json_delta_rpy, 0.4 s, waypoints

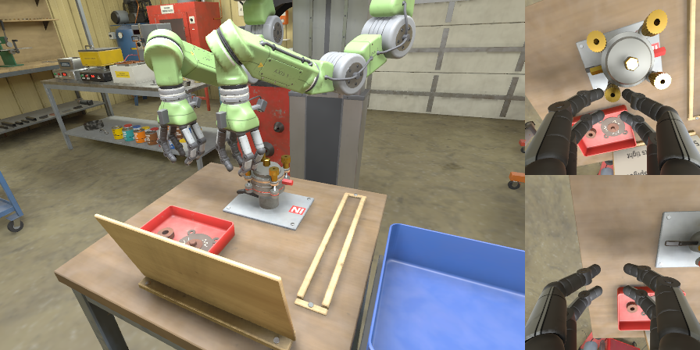R 452 -219 946, 0 0 -100, -1 100 0, 32, tips 18 -24 146, 18 24 147, -18 24 146, -18 -24 147. L 463 -38 957, 0 0 -100, 29 96 0, 25, tips 19 20 147, 18 -21 147, -18 -20 146, -18 20 146. Base. Camera 973 296 1251, -77 -42 -47, -45 89 -5

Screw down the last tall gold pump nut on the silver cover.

{"right": {"position": {"x": -0.1, "y": -0.1, "z": 0.1}, "thumb": {"thumb_x": 0.3, "thumb_y": -0.5, "thumb_z": 0.4}, "index": {"index_x": 0.0, "index_y": 0.5, "index_z": 0.3}, "middle": {"middle_x": 0.0, "middle_y": 0.1, "middle_z": -0.1}, "ring": {"ring_x": 0.0, "ring_y": 0.1, "ring_z": 0.0}}, "left": {"position": {"x": -3.4, "y": 16.6, "z": -0.4}, "rotation": {"roll": 0.1, "pitch": 0.0, "yaw": 54.5}, "thumb": {"thumb_x": 0.0, "thumb_y": 0.7, "thumb_z": 0.2}, "index": {"index_x": 0.0, "index_y": -0.2, "index_z": 0.0}, "middle": {"middle_x": 0.0, "middle_y": -0.2, "middle_z": -0.1}, "ring": {"ring_x": 0.0, "ring_y": 0.4, "ring_z": 0.2}}, "base": {"forward": 0.0, "left": 0.1, "turn_left": 0.0}}
